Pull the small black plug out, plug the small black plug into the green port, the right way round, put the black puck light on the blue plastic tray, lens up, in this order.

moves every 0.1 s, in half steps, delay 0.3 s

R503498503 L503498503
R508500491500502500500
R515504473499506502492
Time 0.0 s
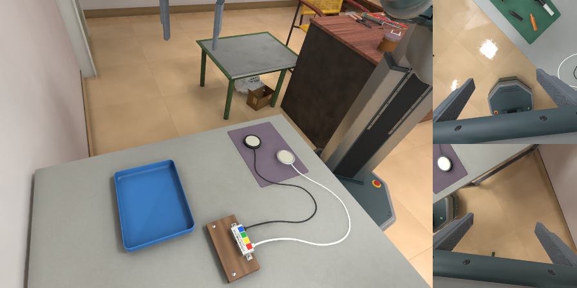C547 R490582419500600500403500524128e556507367 L652561271500600500403500524128e731507302

R525510443497512503500
R537516413496520505488
R544522390493524505500
R550526377493528505489
R553528371493528505500
R555530368493530505489
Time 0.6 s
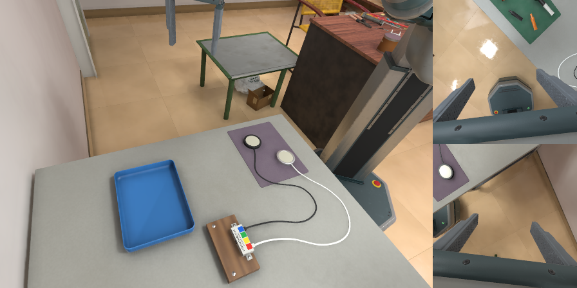C547 R494584410498600499405499531109e563509358 L652560272500600500403500524128e731507302

R555528368493530505500
R555528368492530506488
R555528368492530506500
R555528368490528505489
R555528368492528503500
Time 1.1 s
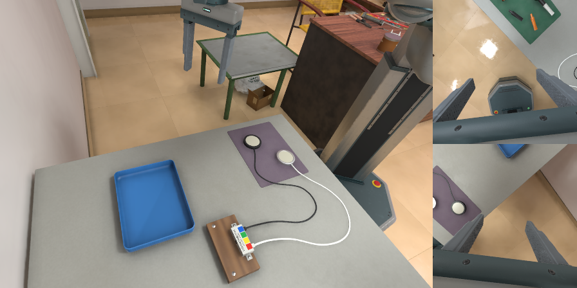C547 R503590386494600495413497548076e581514343 L652561271500600500403500524128e731507302

R555528368492528503489e601530450
R555530368493530505500e602528455
R555528368492530506489e603530460
R555528368492530506500
R555528368492528506500
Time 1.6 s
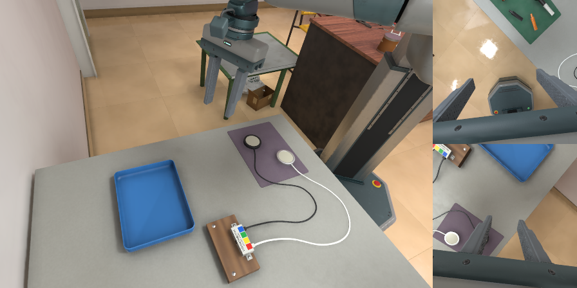C547 R512595363490599492422497563053e596519334 L652561271500600500403500524128e731507302

R555530368492528506500
R555532368492528506500
R554536370492530506500
R553544374492530506500
R548558383492530506500
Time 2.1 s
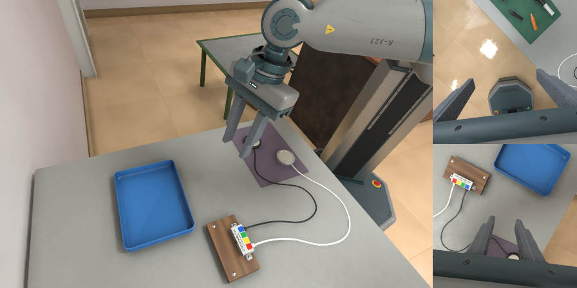C547 R522601337484598491436497577042e615525327 L652560271500600500403500524128e730507302

R543574397490528505500
R534578421492526503500
R523572446493520505500
R515552468495514503500
hold
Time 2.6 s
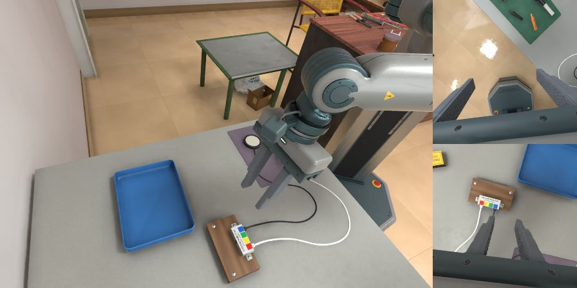C547 R532612312478597490454499589042e631537323 L652560271500600500403500524128e730507302

hold
hold
hold
hold
hold
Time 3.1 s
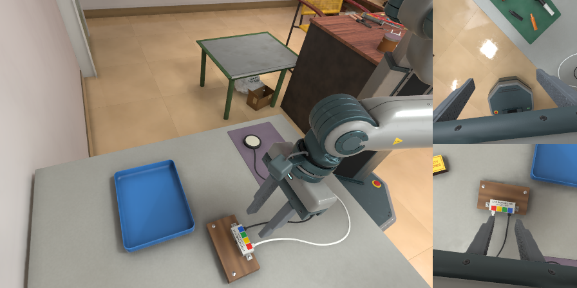C547 R534620306476596489462500592042e634541323 L652560271500600500403500524128e731507302

hold
R502496504
hold
hold
R503496503
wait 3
R495514509500500500474
R490530512
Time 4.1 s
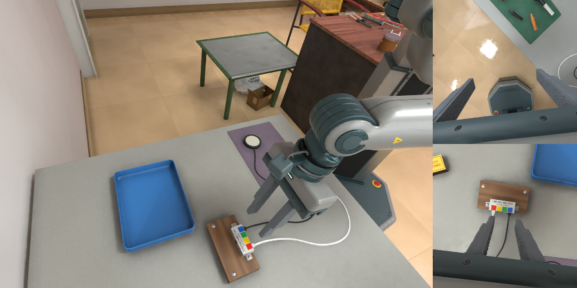C547 R534620306476596489462501592042e634541323 L652560271500600500403500524128e731507302

R487544515
R488548511
R492540506
R496530502502498501500
R496520499
R496514499
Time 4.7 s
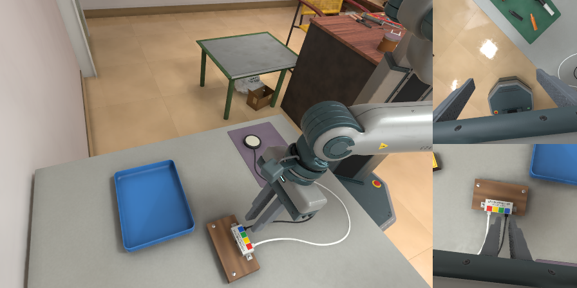C547 R532626308476597489462501592016e632545323 L652560271500600500403500524128e731507302

R496508499500500500500
hold
R499500502
hold
hold
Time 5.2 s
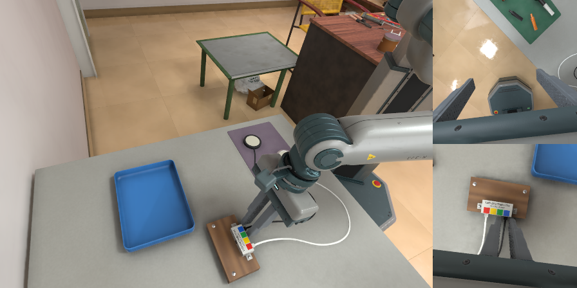C547 R531631308476597490461500592016e630548324 L652560271500600500403500524128e731507302

R502498501500500500484
hold
hold
hold
hold
hold
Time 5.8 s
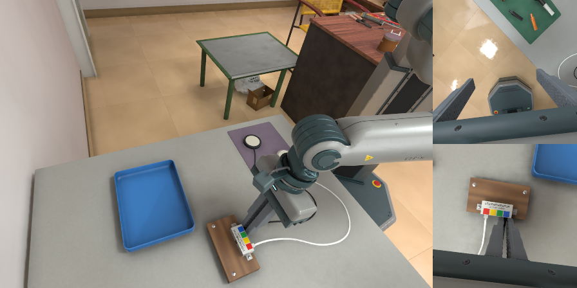C547 R531631307476597490461500592007e630548324 L652560271500600500403500524128e731507302

R505496504
R509496505
R512496508
R516496509
R518496510
R519496508
R515498505
R513498498
R509500492
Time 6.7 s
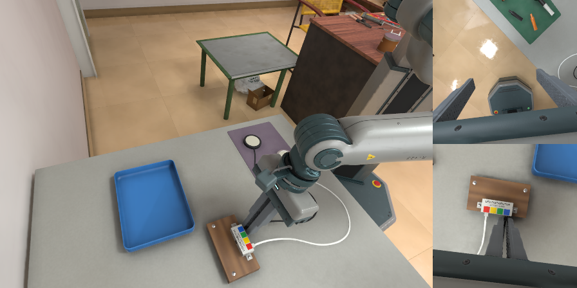C547 R533631308476597490461500592007e632548323 L652560272500600500403500524128e731507302

R509498487
R505496485
R502496486
R498496490
hold
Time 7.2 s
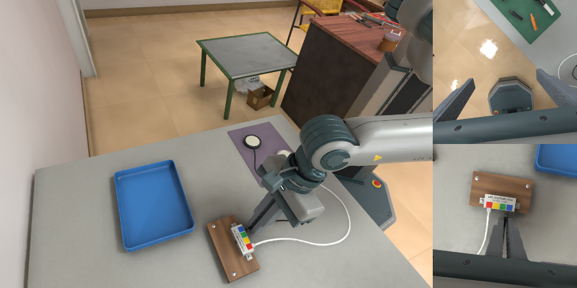C547 R534631307476597490461500592007e634548323 L652561271500600500403500524128e731507302

hold
hold
R502498501
hold
hold
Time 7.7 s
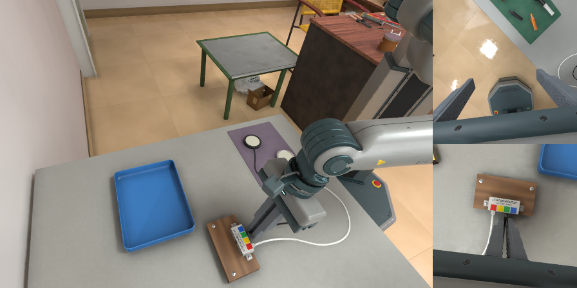C547 R534631305476597490461500592007e633548323 L652561271500600500403500524128e730507302

hold
R500498500
R497498500
hold
R496498499
R493498499
R490498497
R488498495
R485498495
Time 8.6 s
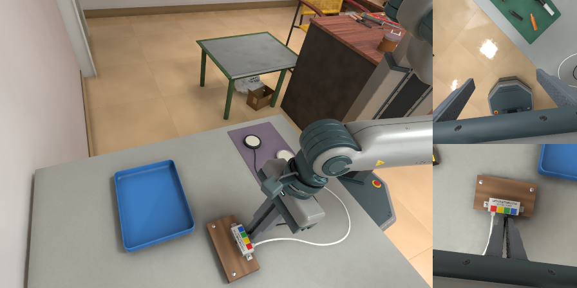C547 R534631305476597490461500592007e632548323 L652560271500600500403500524128e731507302

R485498495
hold
hold
hold
R499498502
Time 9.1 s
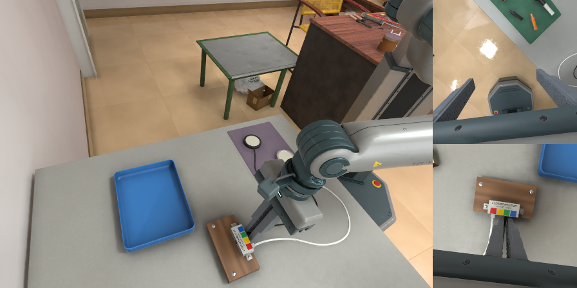C547 R533631305477597491461500592007e630548324 L652560272500600500403500524128e731507302

R503498503
hold
R505498504
hold
hold
hold
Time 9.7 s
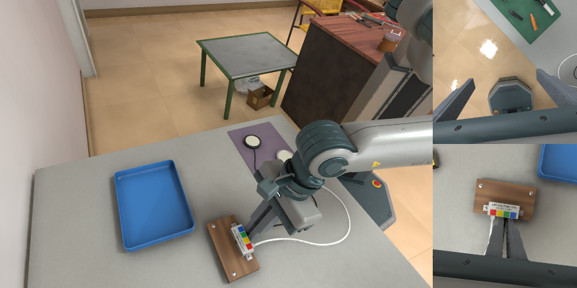C547 R532631304476597490461500592007e631548324 L652561271500600500403500524128e730507302

R503498503500500500510
R503498503500500500508
hold
hold
hold
hold
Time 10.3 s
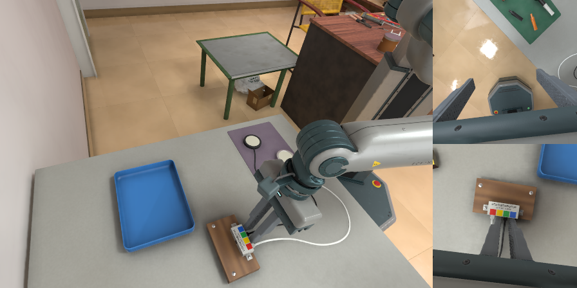C547 R532631305476596490461500592015e631548323 L652560272500600500403500524128e731507302

R505482504
R509464508
R514438517503492497500e504460498
R519424533507484495500e504446498 Le493502499
R519434564511472491500
R520454594515464489520
R517476618517458486500
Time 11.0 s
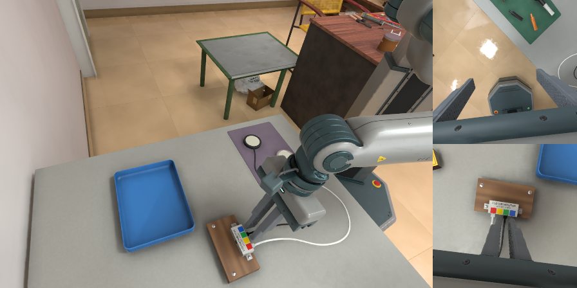C547 R533626306476597490460500591015e633543323 L652560271500600500403500524128e731506302

R515488626517456486538
R514496631519456484500
R516498632519456484520
R514500634520456486500
R514498634519454487509
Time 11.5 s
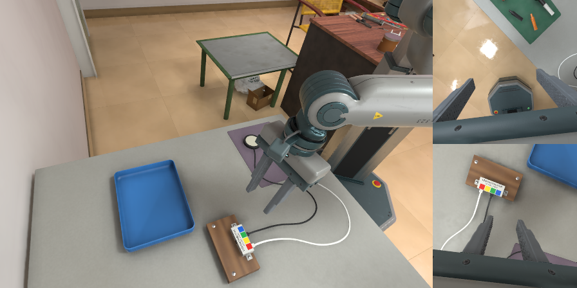C547 R536619321484599494441496580054e631538323 L652560271500600500403500524128e731506302

R514500634519454487500e459502505
R514500634517454486500e452500506
R514502634519456484500
R513506632519456484500
R512514627520456486500
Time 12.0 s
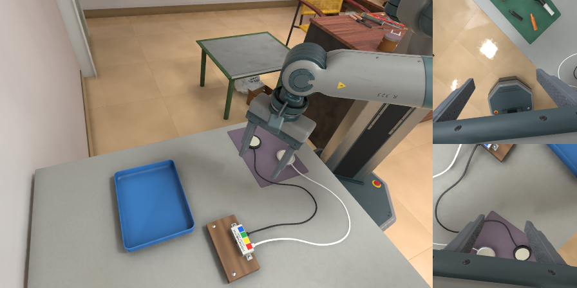C547 R539619349495600503417494556084e622537324 L652560271500600500403500524128e731506302

R512522615519456487500
R510526593518460489500
R508526567515466489500
R507518541
hold
